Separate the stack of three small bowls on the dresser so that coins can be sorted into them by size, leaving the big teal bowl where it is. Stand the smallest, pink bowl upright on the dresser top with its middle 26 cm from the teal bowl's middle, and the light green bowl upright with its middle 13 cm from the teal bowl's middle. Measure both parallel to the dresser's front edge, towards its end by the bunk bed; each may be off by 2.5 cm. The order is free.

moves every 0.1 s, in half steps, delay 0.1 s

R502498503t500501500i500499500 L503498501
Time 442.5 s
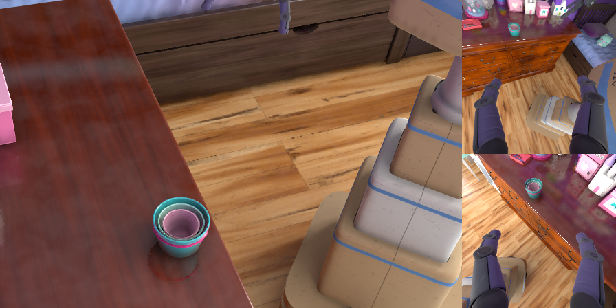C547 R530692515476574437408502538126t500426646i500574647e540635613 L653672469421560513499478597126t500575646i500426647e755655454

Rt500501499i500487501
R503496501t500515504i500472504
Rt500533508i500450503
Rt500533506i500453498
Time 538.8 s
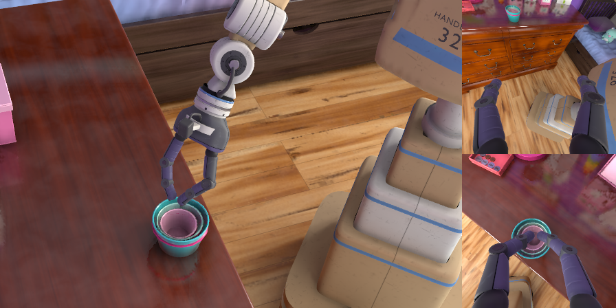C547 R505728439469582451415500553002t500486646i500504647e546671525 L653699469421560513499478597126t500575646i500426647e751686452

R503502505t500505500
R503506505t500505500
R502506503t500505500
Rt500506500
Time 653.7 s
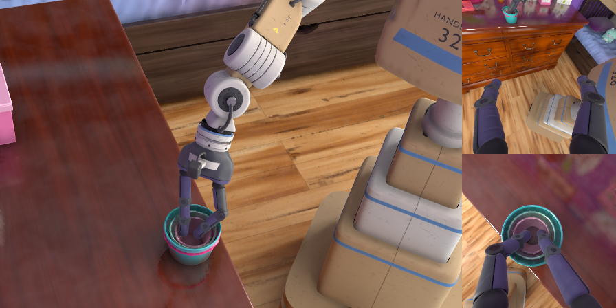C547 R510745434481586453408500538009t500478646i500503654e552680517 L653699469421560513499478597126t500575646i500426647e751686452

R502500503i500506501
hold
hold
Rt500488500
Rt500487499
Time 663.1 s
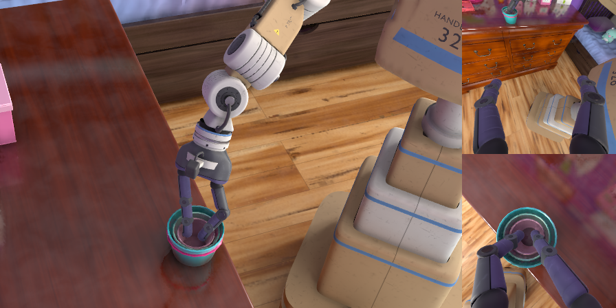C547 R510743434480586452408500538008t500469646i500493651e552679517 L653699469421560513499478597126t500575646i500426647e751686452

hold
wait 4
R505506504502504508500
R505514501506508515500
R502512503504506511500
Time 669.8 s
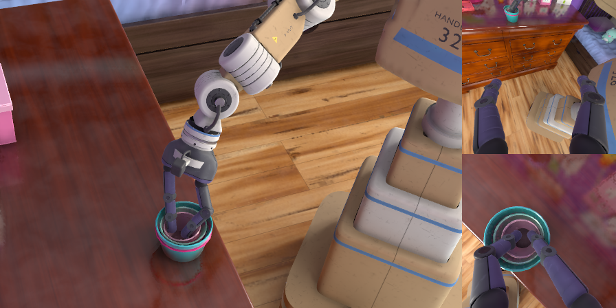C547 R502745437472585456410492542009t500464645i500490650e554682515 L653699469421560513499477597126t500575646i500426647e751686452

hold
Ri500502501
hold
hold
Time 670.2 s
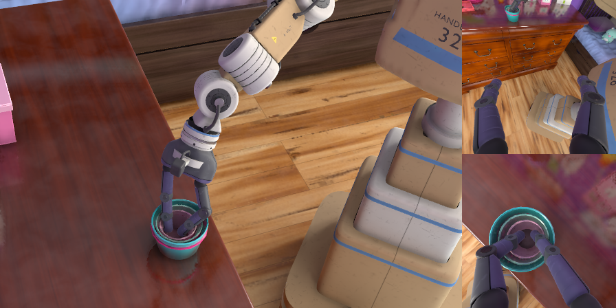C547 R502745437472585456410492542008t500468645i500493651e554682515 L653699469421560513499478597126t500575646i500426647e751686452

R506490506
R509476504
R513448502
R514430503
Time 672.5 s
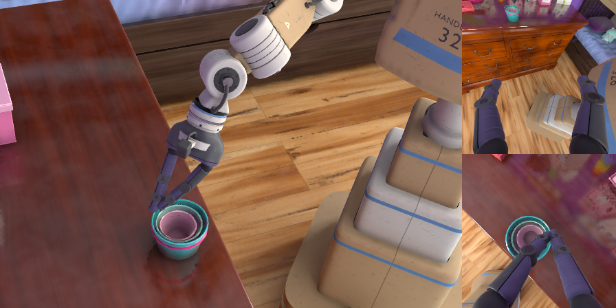C547 R503733436472585456410492542000t500516646i500527658e557677514 L653699469421560513499478597126t500575646i500426647e751686452

Rt500522480i500490499
Rt500519482i500490499
Rt500517484
Rt500517483
Rt500520481
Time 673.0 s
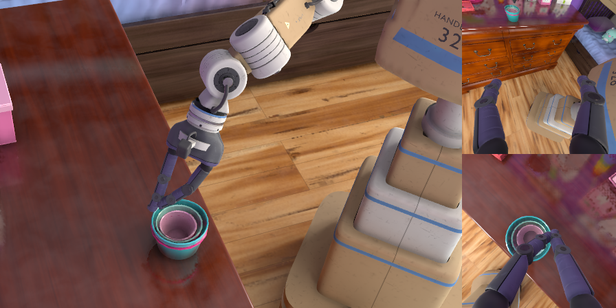C547 R503733436472585456410492542000t500516644i500528658e557677514 L653699469421560513499478597126t500575646i500426647e751686452

Rt500520481
Rt500502494i500489499
Rt500485501i500488499
Ri500489499
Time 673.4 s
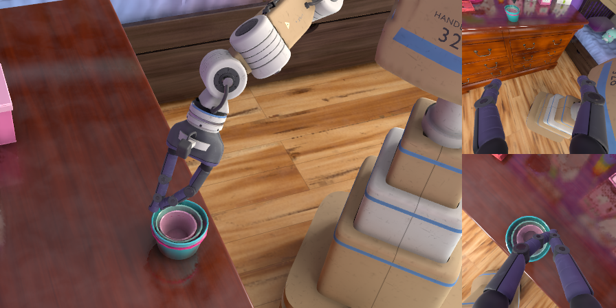C547 R503733436472585456410492542000t500508645i500521658e557677514 L653699469421560513499478597126t500575646i500426647e751686452

Rt500487501i500493499
Rt500488501
Rt500488501
Rt500488500i500502500
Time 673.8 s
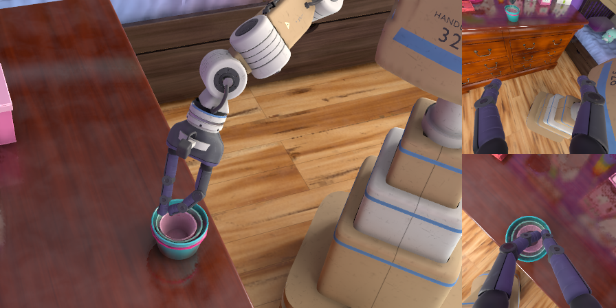C547 R503733436472585456410492542002t500492647i500510656e557677514 L653699469421560513499478597126t500575646i500426647e751686452

Rt500489499
Rt500488499i500503501
Rt500486500
Rt500489500
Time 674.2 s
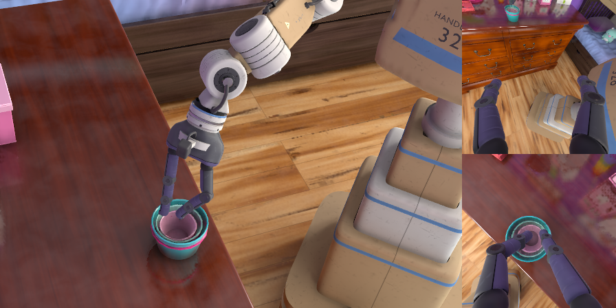C547 R503733436472585456410492542017t500476646i500510656e557677514 L653699469421560513499478597126t500575646i500426647e751686452

Ri500501500
hold
Rt500512500
hold
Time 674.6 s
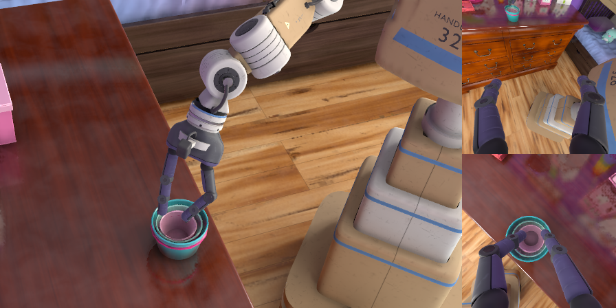C547 R503733436472585456410492542022t500473646i500511656e557677514 L653699469421560513499478597126t500575646i500426647e751686452

hold
Rt500504500
hold
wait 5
R519516521500502500500t500501500e469486526
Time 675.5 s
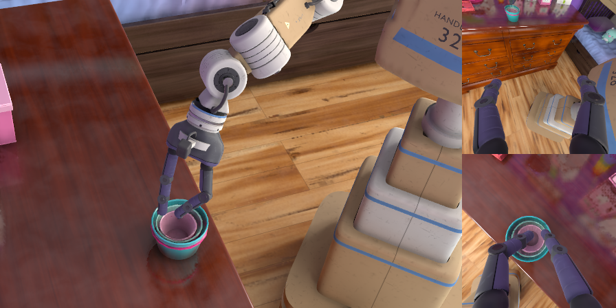C547 R503733436472585456410492542011t500483646i500511656e557677514 L653699469421560513499478597126t500575646i500426647e751686452

R537526531e438472556
R529522522500498500500e458488539
R505532501
R493536488
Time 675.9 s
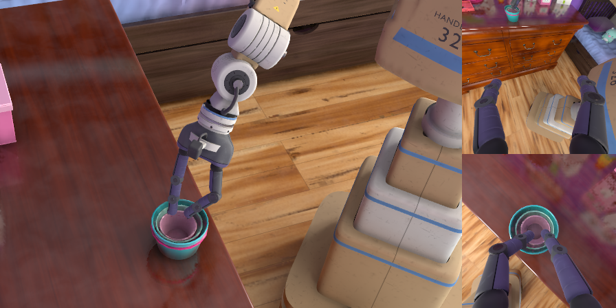C547 R508739440472585456410492543010t500484646i500511656e549675521 L653699470421560513499478597126t500575646i500426647e751686452

R493528488
R497514495
R501504502
Ri500501500
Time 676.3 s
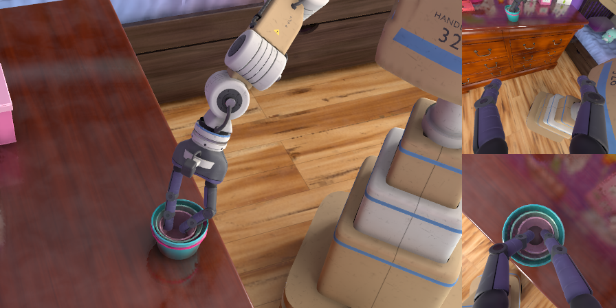C547 R506744437473586456410493542010t500484646i500510656e552679517 L653699469421560513499477597126t500575646i500426647e751686452

hold
Rt500498500
hold
Rt500498500
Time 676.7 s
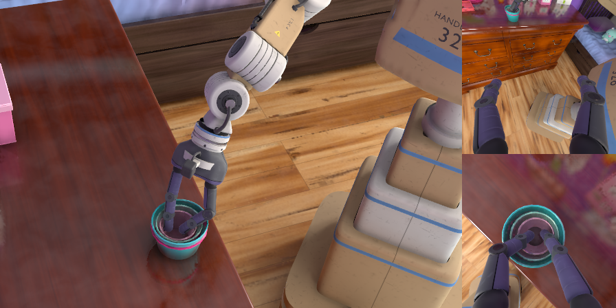C547 R506744437472585456410493542010t500483646i500510656e552680517 L653699469421560513499478597126t500575646i500426647e751686452

Rt500498500
Rt500498500
Rt500498500
Rt500498500
hold
Rt500498500
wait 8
Rt500497500i500501500
Rt500495501i500501500
Ri500501500
Rt500495501
Ri500502501
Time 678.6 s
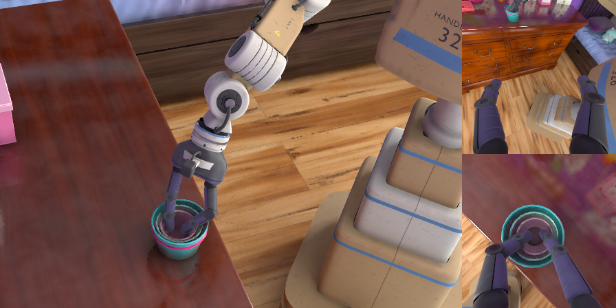C547 R506744437472585456410493542011t500480645i500507655e552680517 L653699469421560513499478597126t500575646i500426647e751686452

Rt500495501
R503498505
Rt500495501
hold
Rt500495501
hold
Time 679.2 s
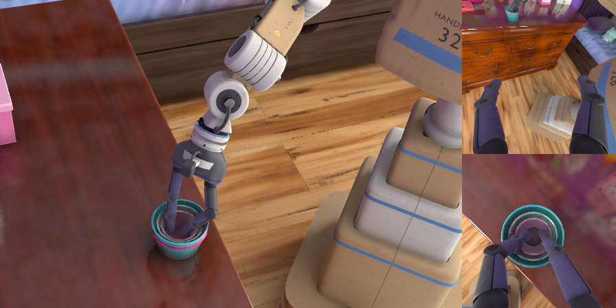C547 R506744437473586456410493542012t500477645i500506655e552680517 L653699469421560513499478597126t500575646i500426647e751686452

hold
R503496505
R503492505
R503490505
R503488505t500495501
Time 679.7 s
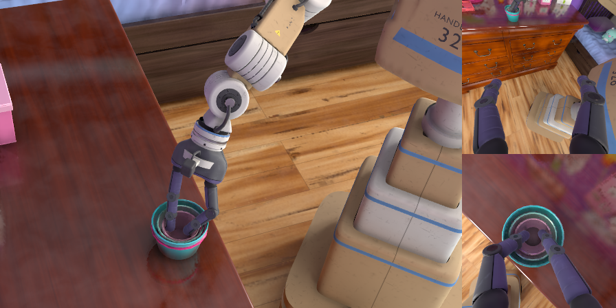C547 R506743437473586456410493542015t500475646i500506655e553679517 L653699469421560513499478597126t500575646i500426647e751686452

Rt500495501
Rt500495501
Rt500495501
hold
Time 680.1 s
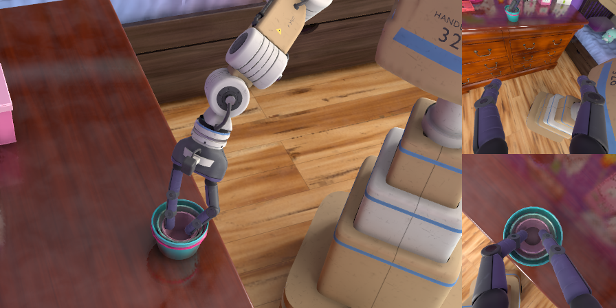C547 R506742437472585456410493542018t500472647i500506655e553679517 L653699469421560513499478597126t500575646i500426647e751686452

Rt500504500
R504498507t500505499
hold
hold
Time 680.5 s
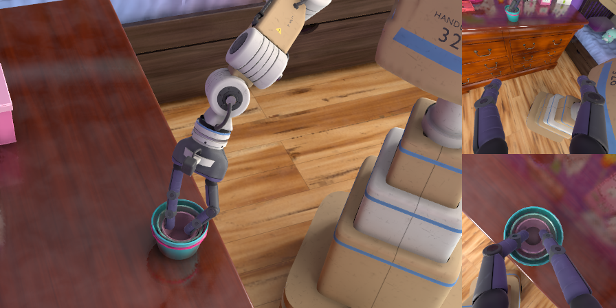C547 R506742437472585456410493542016t500476646i500508656e553679517 L653699469421560513499478597126t500575646i500426647e751686452

hold
hold
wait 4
R503484505
R503468505499498498500
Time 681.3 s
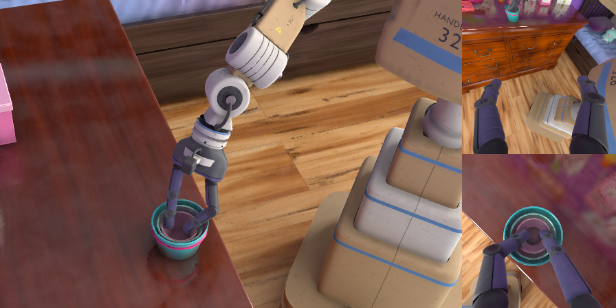C547 R506741437472586456410493542016t500476646i500509656e553678517 L653699469421560513499478597126t500575646i500426647e751686452

R513454502496494493500
R522452501495492487500
R515468502497494490500
R508488505498498497500
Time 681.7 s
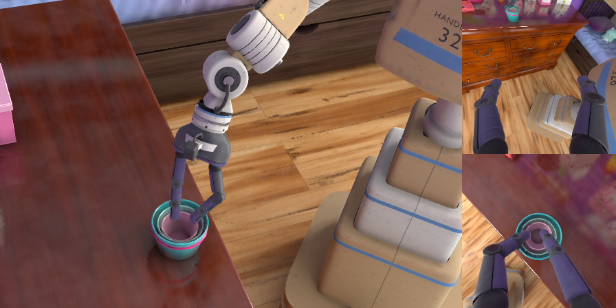C547 R509733436480586453407500538016t500476646i500509656e554675517 L653699469421560513499478597126t500575646i500426647e751686452

hold
hold
Rt500510502
Rt500532501
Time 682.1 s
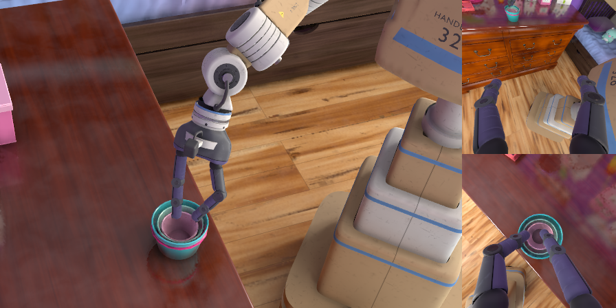C547 R509733436480586452408500538014t500478646i500509656e554674517 L653699469421560513499478597126t500575646i500426647e751686452

Rt500550492
Rt500554481
Rt500537482i500496499
Rt500524485i500488498
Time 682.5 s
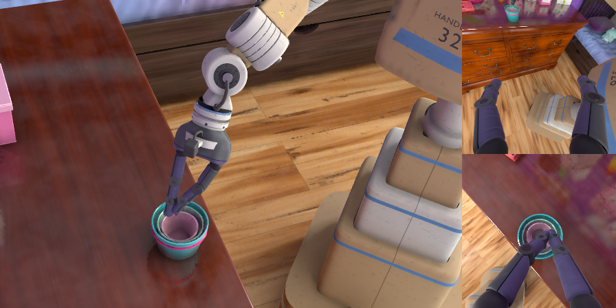C547 R509733436480586452408500538000t500517646i500528658e554674517 L653699469421560513499478597126t500575646i500426647e751686452

Rt500517488i500488499
Rt500516488i500482498
Rt500516487
R505500509t500516486i500482498
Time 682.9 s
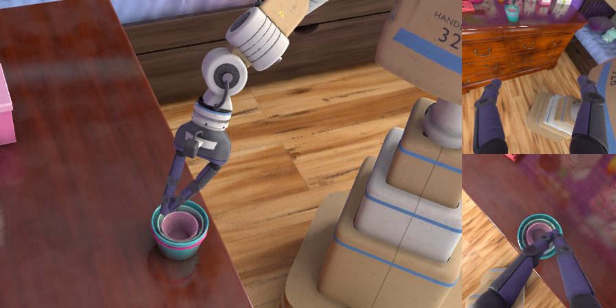C547 R509733436480586452408500538000t500519645i500529658e554674517 L653699469421560513499478597126t500575646i500426647e751686452

R521510523
R534516533t500517485i500484499
R522524517t500516486i500487499
R502538492t500519482i500484499
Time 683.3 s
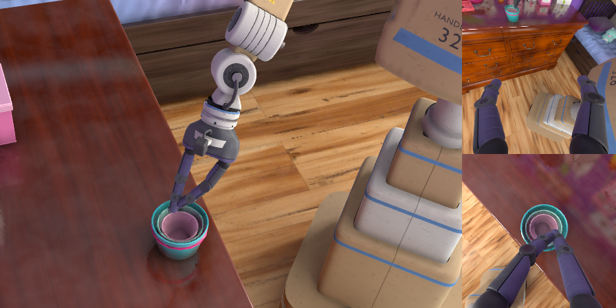C547 R512737439480585452408500538000t500520643i500530658e545673525 L653699470421560513499478597126t500575646i500426647e751686452

R494540482t500519482
R494528485t500514485i500483499
R495514496t500515485i500484499
Rt500515485
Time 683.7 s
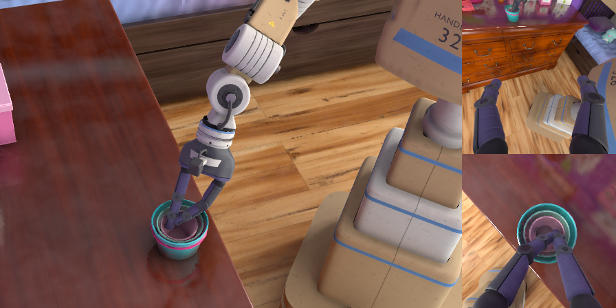C547 R511744436480586453408500538000t500519642i500530658e550679519 L653699469421560513499477597126t500575646i500426647e751686451

Rt500516483i500492500
Rt500515484i500487499
Rt500516484i500493500
Rt500514486i500487499
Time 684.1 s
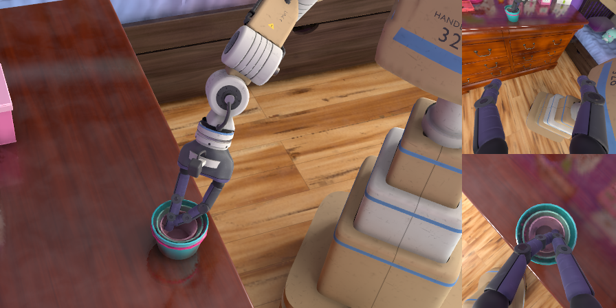C547 R511744436480586452408500538000t500518642i500529658e550679519 L653699469421560513499478597126t500575646i500426647e751686452

Rt500514486i500492500
R504498502
Ri500492500
hold
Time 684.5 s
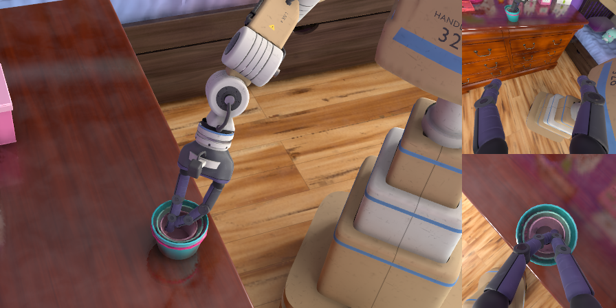C547 R511744435480586452408500538000t500517641i500528658e550679519 L653699469421560513499478597126t500575646i500426647e751686452

Ri500493500
Ri500487499
Rt500502495i500492500
Rt500493499i500491500
Rt500494499i500492500
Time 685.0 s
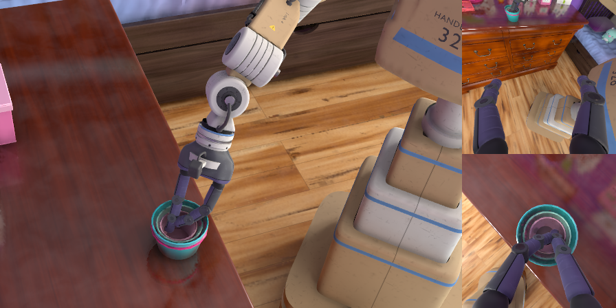C547 R511744435480586452408500538000t500514641i500526658e550679519 L653699469421560513499478597126t500575646i500426647e751686452

Rt500494499i500493500
Rt500495500
Rt500492503i500496500
Rt500492503
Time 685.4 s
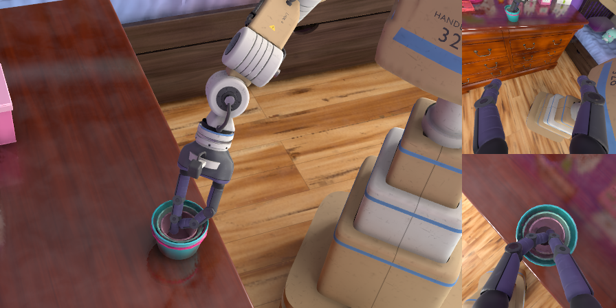C547 R511744435480586452408500538000t500506641i500520657e550679519 L653699469421560513499478597126t500575646i500426647e751686452

Rt500492503i500498500
Rt500492503
R503498505t500493503
Rt500493503
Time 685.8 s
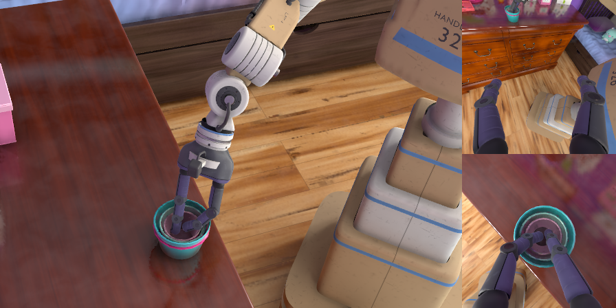C547 R511744435481586452408500538004t500497645i500518657e550679519 L653699469421560513499478597126t500575646i500426647e751686452

Rt500494502i500499500
Rt500494502
Rt500494502
Rt500494502
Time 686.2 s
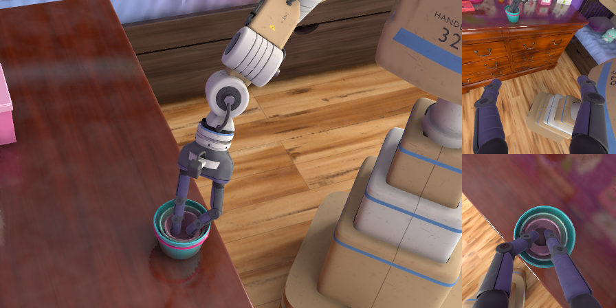C547 R511744435480586452408500538011t500490647i500517657e550679519 L653699469421560513499478597126t500575646i500426647e751686452

Rt500494502
Rt500494502
Rt500494501
Rt500494501
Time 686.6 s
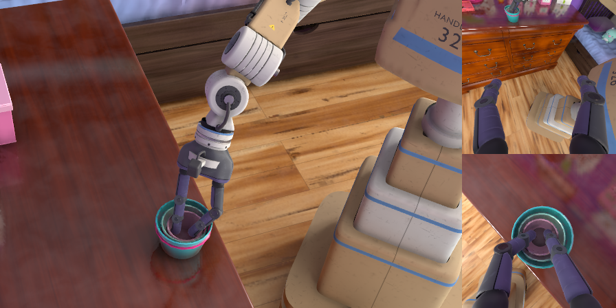C547 R511744435480586452408500538013t500486649i500515657e550679519 L653699469421560513499478597126t500575646i500426647e751686452

Rt500494501
Rt500494501
hold
Rt500494501
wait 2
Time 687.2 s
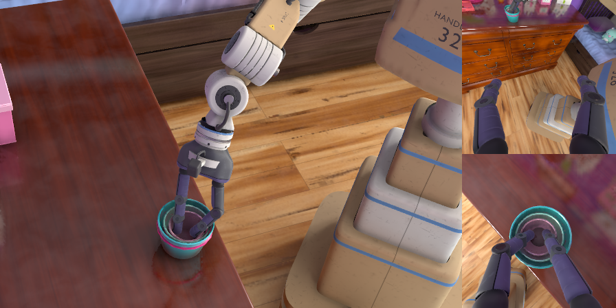C547 R510744435480586452408500538013t500484648i500513657e550679519 L653699469421560513499478597126t500575646i500426647e751686452

hold
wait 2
R505496504
R505494504
R503492505
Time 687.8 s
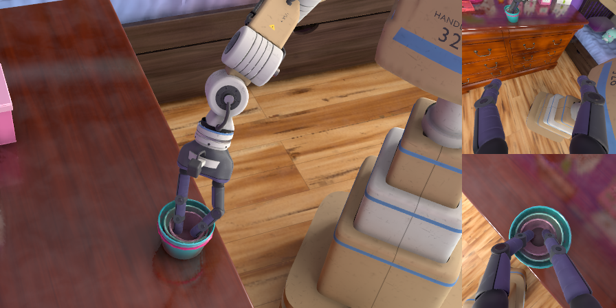C547 R511744435481586452408500538014t500483649i500513657e551679518 L653699469421560513499478597126t500575646i500426647e751686452

R503490505t500494501
Rt500494501
Rt500494501
Rt500494501
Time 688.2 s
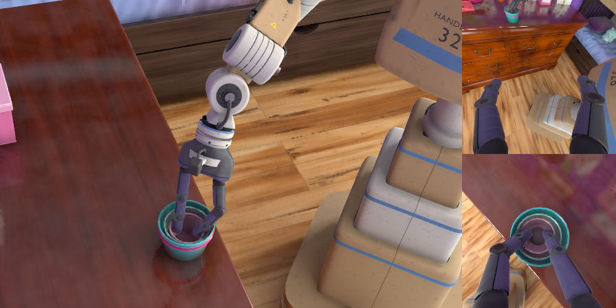C547 R511742435480586452408500538018t500479649i500514657e551679518 L653699469421560513499478597126t500575646i500426647e751686452

Rt500494501
Rt500494501
hold
Rt500497500
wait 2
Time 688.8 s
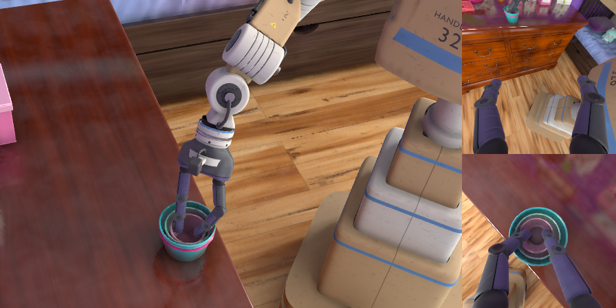C547 R511742435480586452408500538019t500477649i500513657e551678518 L653699469421560513499478597126t500575646i500426647e751686452

Rt500497500
hold
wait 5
R507508503505508513500
R505516501509514523500t500497500
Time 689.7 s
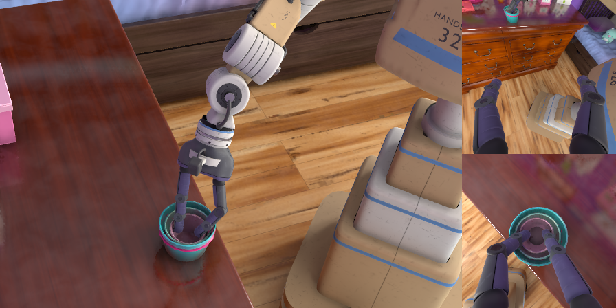C547 R510743435479586453408499539019t500477648i500512657e552678518 L653699469421560513499478597126t500575646i500426647e751686452

R502516503508510516500
R493514509i499507501
R486512511i499509501
R484510512i499512502
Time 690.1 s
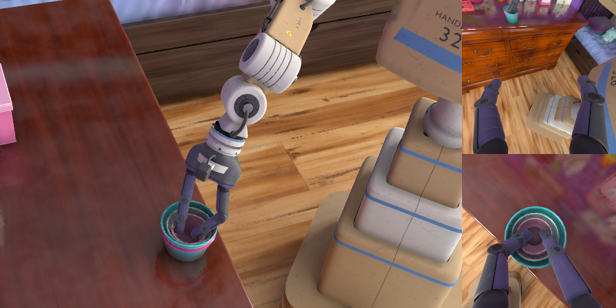C547 R510744435469585457411490544011t500479647i500507655e554679516 L653699469421560513499477597126t500575646i500426647e751686451

R487508513
R485506514i500515502
Rt500497501
Rt500498500
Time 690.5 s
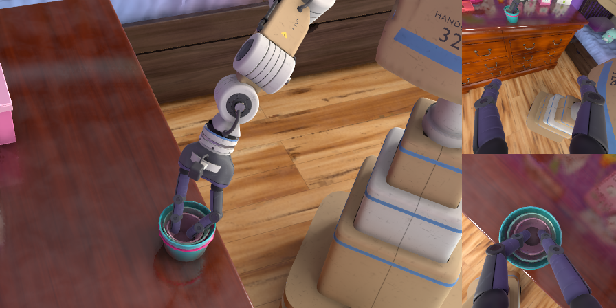C547 R507744436469585457411490544012t500477648i500505655e554680516 L653699469421560513499478597126t500575646i500426647e751686452

Ri500516503
hold
R496506509t500488500i500499500
Rt500486500i500499500
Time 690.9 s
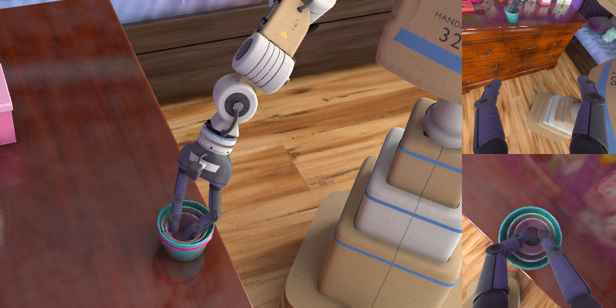C547 R507744436469585457411489544011t500477647i500505655e554680516 L653699469421560513499478597126t500575646i500426647e751686451

Rt500485500
Rt500483500i500504501
Rt500481500
R503506505501500502500t500479500
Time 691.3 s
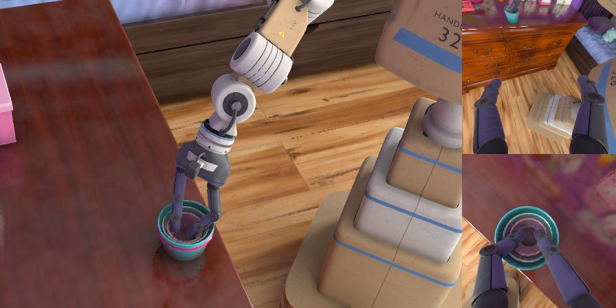C547 R506744437468585458411489544013t500466647i500496652e554680516 L653699469421560513499478597126t500575646i500426647e751686451

Rt500478499
hold
hold
hold
